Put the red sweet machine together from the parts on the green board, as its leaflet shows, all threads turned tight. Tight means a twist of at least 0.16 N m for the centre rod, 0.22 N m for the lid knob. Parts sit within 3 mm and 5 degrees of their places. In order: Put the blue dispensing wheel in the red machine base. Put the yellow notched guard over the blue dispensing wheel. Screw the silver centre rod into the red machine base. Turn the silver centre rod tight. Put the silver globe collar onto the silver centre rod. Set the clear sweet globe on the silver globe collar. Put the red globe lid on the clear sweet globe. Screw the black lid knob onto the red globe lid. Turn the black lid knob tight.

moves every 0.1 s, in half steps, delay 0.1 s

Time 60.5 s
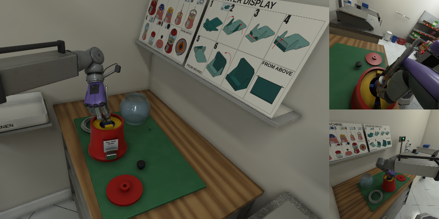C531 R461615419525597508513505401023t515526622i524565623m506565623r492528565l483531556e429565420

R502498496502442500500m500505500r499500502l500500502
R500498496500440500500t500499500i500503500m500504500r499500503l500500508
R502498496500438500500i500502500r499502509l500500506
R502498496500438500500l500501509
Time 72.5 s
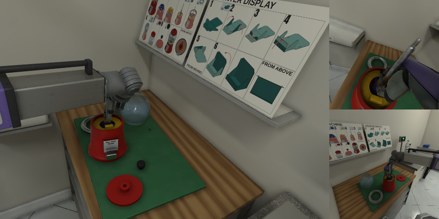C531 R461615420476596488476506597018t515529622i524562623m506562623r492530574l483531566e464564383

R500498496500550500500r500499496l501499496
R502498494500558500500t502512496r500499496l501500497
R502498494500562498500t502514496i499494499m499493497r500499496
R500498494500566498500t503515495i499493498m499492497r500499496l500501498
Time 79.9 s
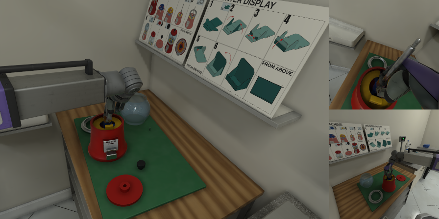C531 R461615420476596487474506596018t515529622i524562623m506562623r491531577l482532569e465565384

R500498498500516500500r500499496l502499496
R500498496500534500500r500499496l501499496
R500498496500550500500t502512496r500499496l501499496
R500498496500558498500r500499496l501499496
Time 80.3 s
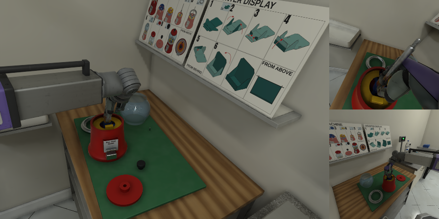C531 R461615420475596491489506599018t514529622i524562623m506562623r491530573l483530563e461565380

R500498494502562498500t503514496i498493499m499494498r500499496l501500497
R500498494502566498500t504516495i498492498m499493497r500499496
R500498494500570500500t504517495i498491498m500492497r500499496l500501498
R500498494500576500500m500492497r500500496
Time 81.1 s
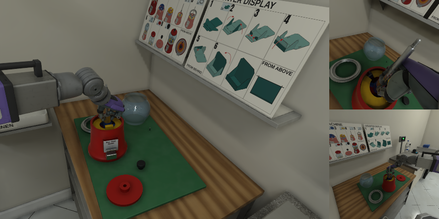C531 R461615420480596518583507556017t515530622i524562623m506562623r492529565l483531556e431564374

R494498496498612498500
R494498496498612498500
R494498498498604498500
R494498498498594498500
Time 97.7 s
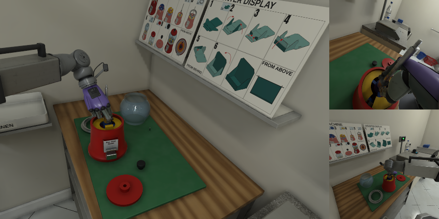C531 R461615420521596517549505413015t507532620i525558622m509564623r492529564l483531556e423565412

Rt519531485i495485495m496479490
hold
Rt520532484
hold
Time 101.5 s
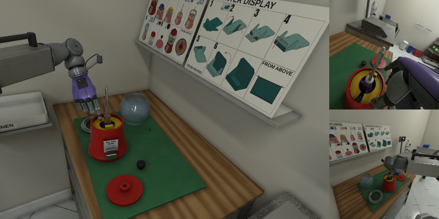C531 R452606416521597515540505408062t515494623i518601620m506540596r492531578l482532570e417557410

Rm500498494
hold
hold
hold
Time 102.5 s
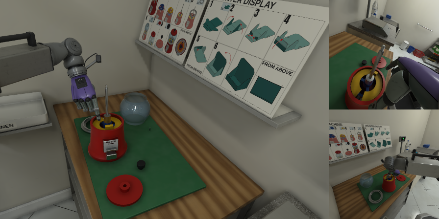C531 R449606419520597516543506410058t515492622i515594619m506537587r492531578l482532570e414557411

R455500575503454514500t499510500i501484486
R472508590505442518500t500509499i502489491
R492520597503436520500t500510493i502490496
R510538594501434520500t500511488i501490499
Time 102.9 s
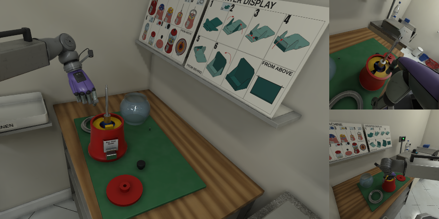C531 R443609437502598521571513431036t515505621i517575606m506537587r492531578l482532570e410557419

R517554585499432520500t500511486i500494499
R523568573499436518500t501510489i501495499
R526574560499440516500t501510493i500497500
R529580548497444514500t501510496i500497500
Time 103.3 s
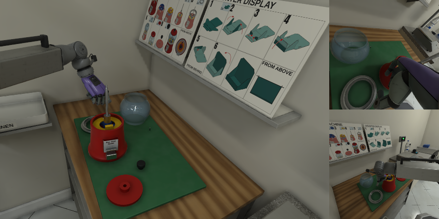C531 R445622452481597515592523468018t516519606i518568605m506537587r492531578l482532570e418566427

R530582538495448514500t501510498
R532584530495450512500t501503499i501495498m500499499r500500499
R533586520495452510500t500499500i500499500m501500500r499500500
R527574510496466506500t501500500m501500500
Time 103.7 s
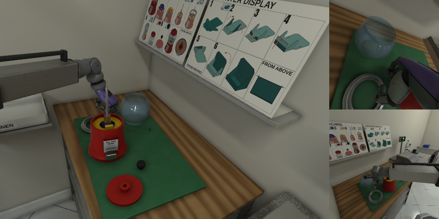C531 R451639459469595501595531501009t517526604i518564604m506536586r491531578l482532570e429579432

R514556503498482502500t500501500i500499500m500501500r500500499
R506530498t500508497i501493496m500499497r501499497l501500498
R502510496t500501500i500501500m499500500r500500499l500500501
Rt500501500
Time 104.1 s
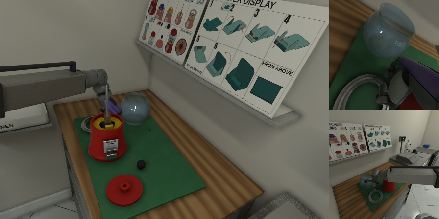C531 R453647459468595497594532508004t517530603i519561603m507536585r491531577l482532569e432586433

hold
Rm500500501
R500510498
R500532498500500502500
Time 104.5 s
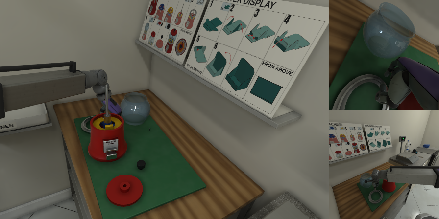C531 R453648459468595497594532508007t517529604i518566605m506536587r491531578l481532570e432587433

R500544498
R500538498
R500522498
hold
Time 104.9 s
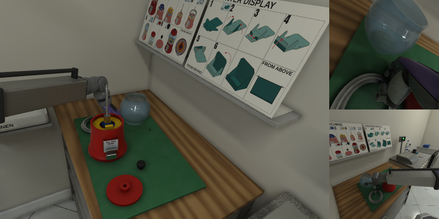C531 R453655460467594497594533508007t517529604i518565604m506536587r491531578l481532570e432593433

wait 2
Rt500503501i500498501
Rt500505500i500496500
hold
Rt500504500i500496500
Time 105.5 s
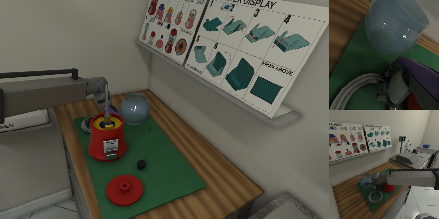C531 R453656460467594497594533508002t517532604i518562604m506536587r491531578l481532570e432594433

Ri500496499
Ri500501500
Rt500503500i500501500
Rt500504500
hold
R502502498t500502500
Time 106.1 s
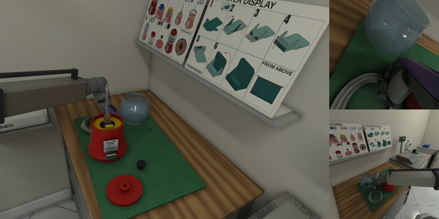C531 R453656460467594497594533508000t517535603i519561604m506536587r491531578l481532570e432593433

Rt501503498i501496498m500500498r500500498l501500499
Rt501507496i501491495m500498496r501499496l502499496
Rt502511495i502489494m500498496
Ri502492496m500498496r500499496l502499496
Rt502511495i502491496m500498496r500499496l502500496
Rt501511495m500498496r500499496l501500496
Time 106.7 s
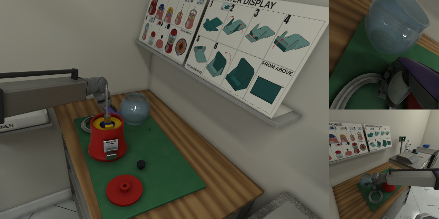C531 R453656459468595497594533508000t518536603i520559603m506534581r492530574l483531565e432594433

Rm501499496r500499496l501499496
R500502498i501490495m501499496r500499496l500499496
Rm500499496r500499496
Rm500499496r500499496l500500498
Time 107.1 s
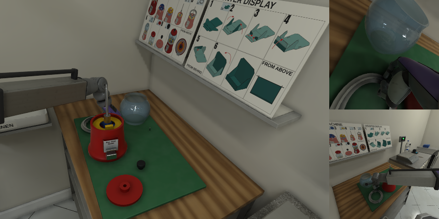C531 R453655460468595497594532508000t518537603i519559604m507532576r492529569l483530560e432593433

Rm500499496r500499496l501501498
hold
R500498498m500500497r500500497l500501499
R500490498
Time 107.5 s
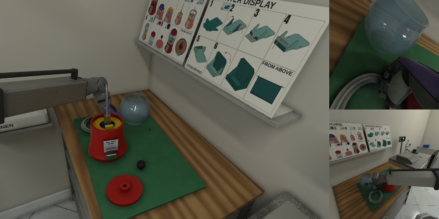C531 R453655460468595497594532508000t518537603i519559604m507531572r492528566l484531557e432593433

R500484498
R500478498t502512494i502490494m500501498r500501497
R500476498
R502474498
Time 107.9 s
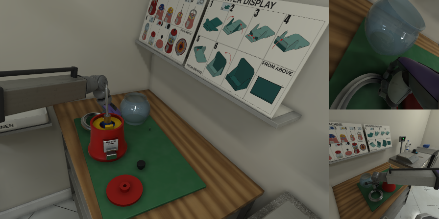C531 R453652460467595497594533508000t519539604i521558604m507532570r492529564l483531557e432591433

R502480498
hold
R500496498i499490494
hold
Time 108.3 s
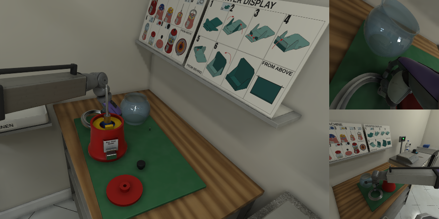C531 R453650460467595497594533508000t519539604i521558604m507532570r492529564l483531556e432589433

hold
R500478496t500511492
R498458496
R492434495500496502500
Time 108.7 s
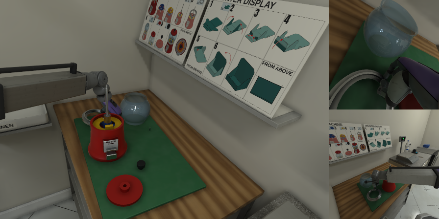C531 R453646459468595497594533508000t519539604i519558604m507532570r492529564l483531556e432585433

R488418493500490502500
R485404489498486502500
R487398487498484500500
R493396486498480502500
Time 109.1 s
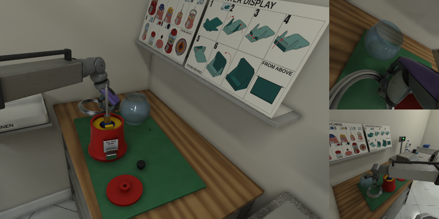C531 R450628458468594494593533515000t519539604i519558604m507532570r492529564l483531556e430570430

R499396486498478502500
R507396486498476502500
R513396485498474502500
R515398483498474502500
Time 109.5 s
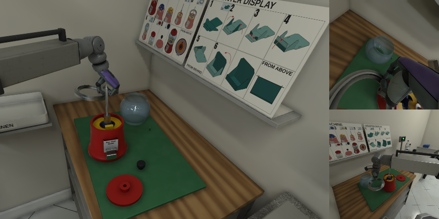C531 R451608455469594487589534530000t519539604i519558604m507532570r492529564l483531556e431552427

R513398483498474502500
R513398483498472502500
R513398479498470502500
R516400475498468502500
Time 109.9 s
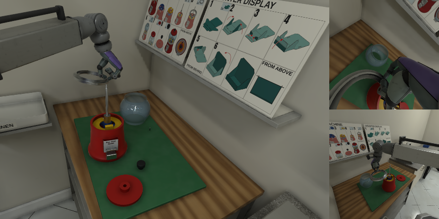C531 R454587452471594480581535547000t519539604i519558604m507532570r492529564l483531556e435534424

R524404468498464500500t499512492
R535424454498458500500
R546446441498452502500
R550472435498452502500
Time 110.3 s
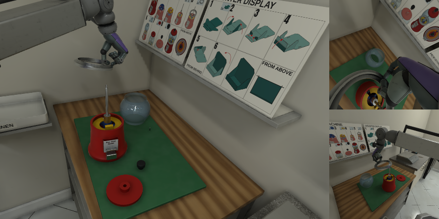C531 R461572443478593471564536568000t519539604i519558604m507532570r492529564l483531556e443521415

R550496435498454500500
R537522450498468500500
R522542471498482500500
R507560488
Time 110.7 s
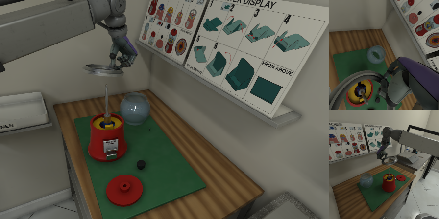C531 R469575433486593466546537581000t519539604i519558604m507532570r492529564l483531556e451524406

R502574496
R500584500
R500588500
R500588498
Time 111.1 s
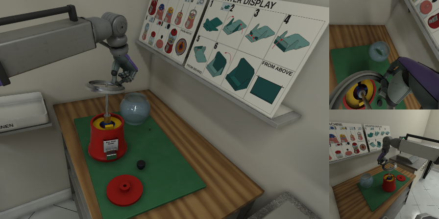C531 R469592433486593465546537581000t519539604i519558604m507532570r492529564l483531556e451538406

R500588498
R500586498
R500580498t499512491
R498562498
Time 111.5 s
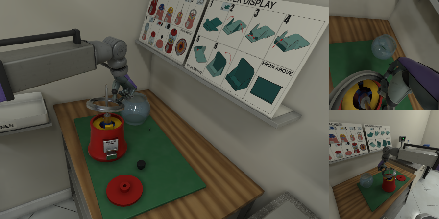C531 R469611433486593465546537581000t519539604i519558604m507532570r492529564l483531556e451554406

R498544498
R500522498
hold
hold
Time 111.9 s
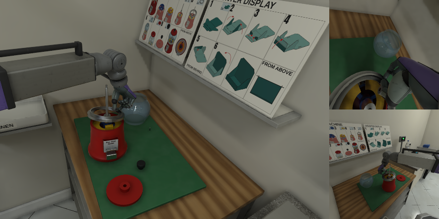C531 R469617433486593466546537581000t519539604i519558604m507532570r492529564l483531556e451560406

hold
hold
hold
R498496498
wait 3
R504496494502500506500
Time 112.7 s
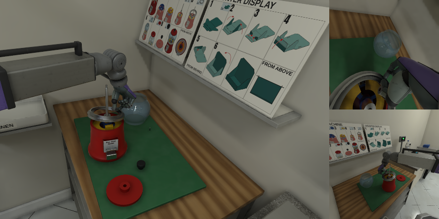C531 R469617433486593466546537581000t518539604i519558604m507532570r492529564l483531556e451559406

R509496489507502512500
R511496489509504513500
R509498489507504512500
R506498494504502508500
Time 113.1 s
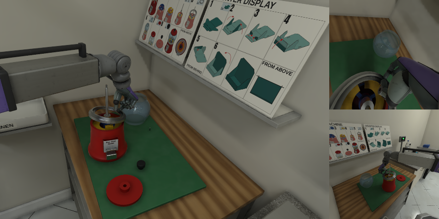C531 R471617432478593470545537582000t518539604i519558604m507532570r492529564l483531556e456560403

hold
hold
hold
R496506500500498502500
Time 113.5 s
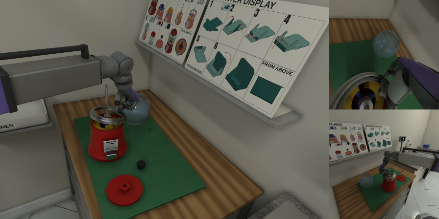C531 R471617432477593471544536582000t518539604i519558604m507532570r492529564l483531556e457560402

R494512502
R494514502500498502500
R498510500
R498506496
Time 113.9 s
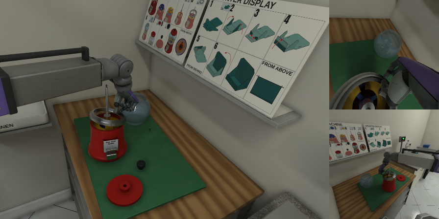C531 R470620432476593471543537583000t518539604i519558604m507532570r492529564l483531556e457562403

R498504494
R498502494
R500502496
R500502496504502506500
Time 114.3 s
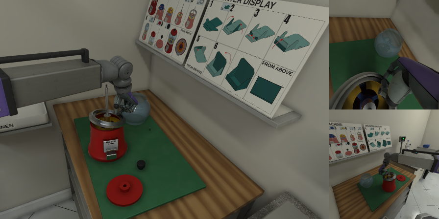C531 R470621432476593471543537583000t518539604i519559604m507532570r492529564l483531556e456563402

R500502496509506513500
R500502496511508515500
R500502496515508515500
R498502496519506513500
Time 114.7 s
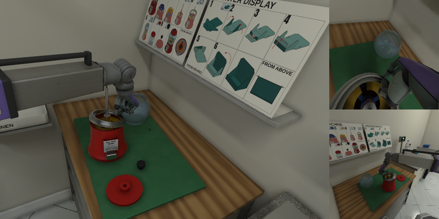C531 R469621432467592480543534584000t518539604i519559604m507532570r492529564l483531556e460565399

R496502494521506511500
R496502494523506509500
R496502494525506508500
R498502494524504504500
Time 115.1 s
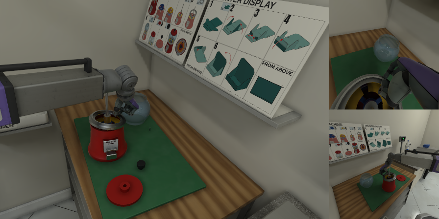C531 R469621432461592496545523586000t517540603i519559604m507532570r492529564l483531556e461568391

R498502494522502501500
R498502494518500493500
R500502494513500487500
R500502496507500490500
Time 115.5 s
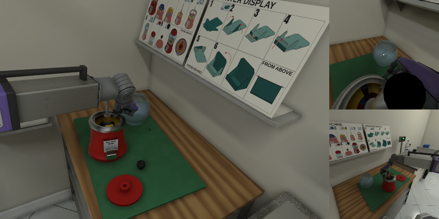C531 R469621432464593508546510588000t518540603i519559604m507532570r492529564l483531556e459571385

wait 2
Rt500508494i502491495
Rt500503498i501497499r500500499
Rt500499500i500501500r500499500l501500500
Rr499500500l499500500
Rt499499500i499502500r500501500l499500500
Rt499498500r500501500l500500501
Rt499496501i499504501l501500500
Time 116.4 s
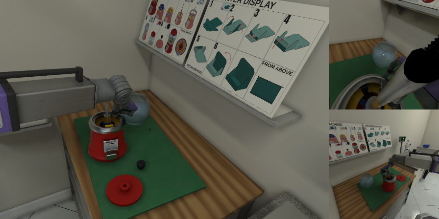C531 R469621432466594509546508588000t518539602i519561604m507532570r492529564l482531556e458571384

Rt499492502i499505501m500500504r500500503l501500504
Rt499491502m500501507r499501505l500500504
Rt500491502i500501500m499503510r499501509l500501507
R500498498t500493502m499503511r499501506l500501509
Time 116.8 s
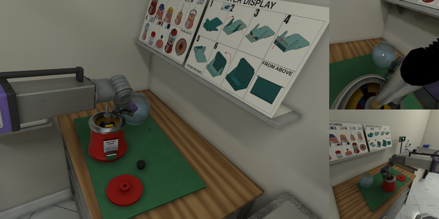C531 R469621432466594509546508588003t517531603i518565605m507533576r492530570l482531561e458571384

R500490498r499502504
R498476496t499497501m500501506r500501503l500501504
R498462496t500498500m500501503r500500502l500501502
R498454496t501499500m500501503l500501502
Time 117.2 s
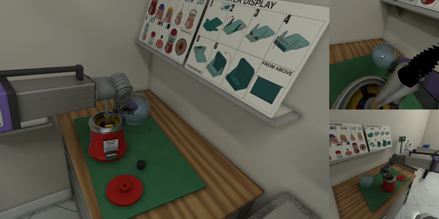C531 R469618432466594509546508588006t516529604i518565605m506535585r491532576l482532567e458568384

R498442498492500497500r500500502
R498438500482498493500t501502500l500500502
R500442502475498492500t500503500
R500456502475498492500
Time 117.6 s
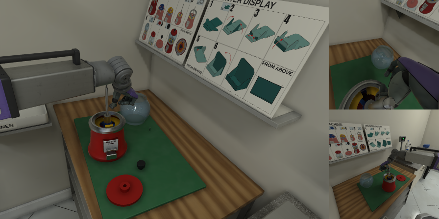C531 R469606432470595499546515587006t518529604i518565605m506536587r491531578l482532569e457556388

R500476500484498495500l500500501
R498490498t500501500
hold
hold
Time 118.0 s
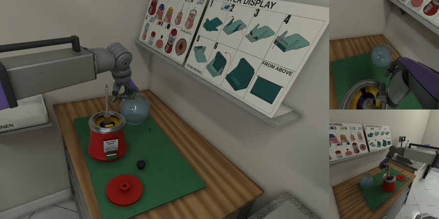C531 R469603432472596492546521587004t517531604i518565605m506536587r491532578l482532570e456551392

hold
hold
hold
R500500498
R500502498
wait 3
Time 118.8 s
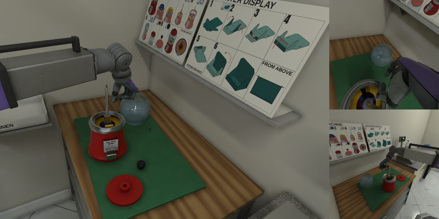C531 R469604432472596492546521587004t517531604i518565605m506536587r491532578l482532570e456552392

R503498514500500498500
R508502534500502498500
R514506561501508492500
R519508583503514488500
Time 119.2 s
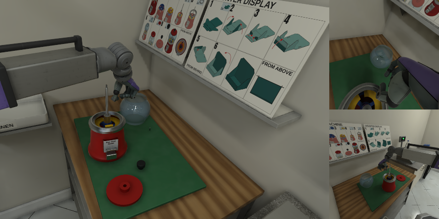C531 R471605438474596493548520586004t517531604i518565605m506536587r491532578l482532570e457552398

R520508595505518484500
R522510597505518482500
R520510593505518482500
R518508589503520482500
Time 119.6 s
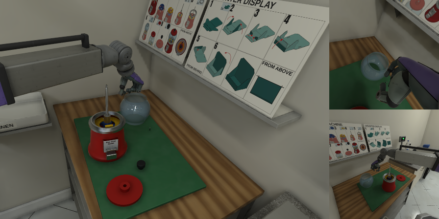C531 R475607458484599497560512579004t517531604i518565605m506536587r491532578l482532570e454555415

R517510583503520482500
R515512579503518482500
R515512571503516484500
R512512559501516486500
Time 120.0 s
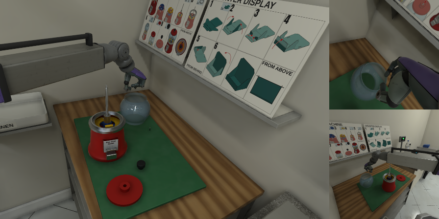C531 R479610475495600499570504571004t517531604i518565605m506536587r491532578l482532570e451558431

R509520542501512490500
R506526526
R503518510500502496500
hold
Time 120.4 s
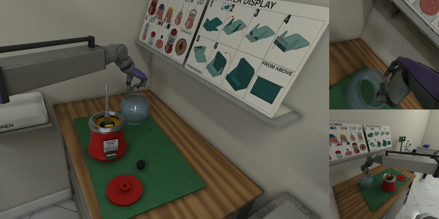C531 R481614482500600499574500567004t517531604i518565605m506536587r491532578l482532570e450563439

hold
hold
R500500498
hold
R500498498t500495506i499509504m500504505r500500501
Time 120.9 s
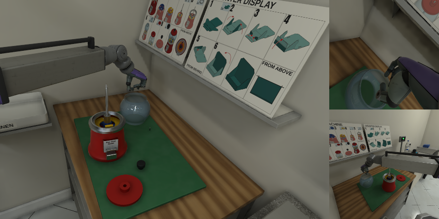C531 R481615482500600499574500567004t517531604i518565605m506536587r491532578l482532570e449563439

Rt501477517i498531507m498522521r499505511l499503508
Rt500454515i500549502m497554528r494540535l494520527
Rt498443498i504552491m498579515r494575532l489560529
Rt495455486i505535488m500569498r494591507l488579506
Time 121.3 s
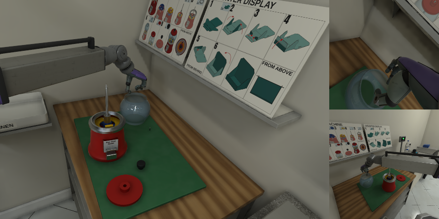C531 R481615482500600499574500567073t518499622i517603611m504571613r488551604l479542589e449563439

Rt497476485i503519490m501543488r500563489l490567484
Rm501519491r503530486l497534480
Rt500497496m500508495r503510493l501512488
R500502498t500500499i500498502m500501501r501500501l503501500
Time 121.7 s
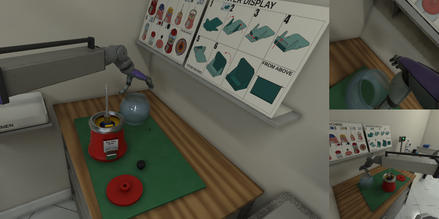C531 R481615482500600499574500567093t515464606i521630599m504630604r487629602l467619583e449563439

R500522496502500500500t500504502i500494505m500496504r500496504
R500542496t500505503m500495505
R500548498t500506504i500494505m500495505r500495505l501497503
R500540498t501505504i500495504m500495504r500495504l501498502
